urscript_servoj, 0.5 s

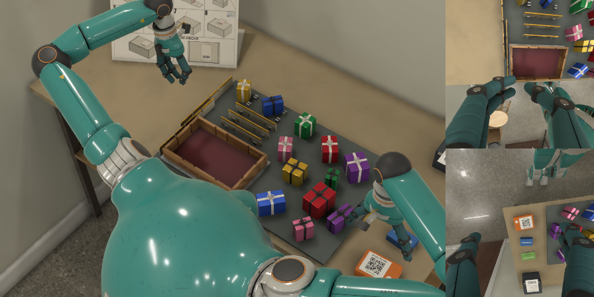R joints 90 88 -59 133 113 -93 -22, 301 -251 280, 0 0 -100, 0 100 0, 126, tips 0 -75 146, 12 74 147, -12 74 147. L joints 42 104 -26 103 -66 92 -67, 354 449 272, 0 -14 -99, 6 -99 14, 13, tips 0 16 145, 12 -14 146, -12 -14 146. Torso joints 487. Base. Camera -485 -653 1620, 42 48 -77, 70 -72 -6
servoj([1.5645, 1.5368, -1.0304, 2.3245, 1.9685, -1.6304, -0.3872]) # right
rq_move(0) # right
set_thumb([0.000, -0.075, 0.146]) # right
set_index([0.012, 0.074, 0.147]) # right
set_middle([-0.012, 0.074, 0.147]) # right
servoj([0.7245, 1.8202, -0.4451, 1.8028, -1.1551, 1.6071, -1.1721]) # left
rq_move(229) # left
set_thumb([0.000, 0.016, 0.145]) # left
set_index([0.012, -0.014, 0.146]) # left
set_middle([-0.012, -0.014, 0.146]) # left
set_torso([0.487])
set_base([0.000, 0.000, 0.0000])

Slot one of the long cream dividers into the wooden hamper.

servoj([1.5598, 1.5372, -1.0195, 2.3261, 1.9699, -1.6344, -0.3848]) # right
servoj([0.9768, 1.6774, -0.8294, 1.6091, -1.1568, 1.5071, -1.2535]) # left
rq_move(228) # left
set_thumb([0.000, 0.016, 0.146]) # left
set_index([0.012, -0.015, 0.147]) # left
set_middle([-0.012, -0.015, 0.147]) # left
set_base([0.000, 0.000, -0.0001])
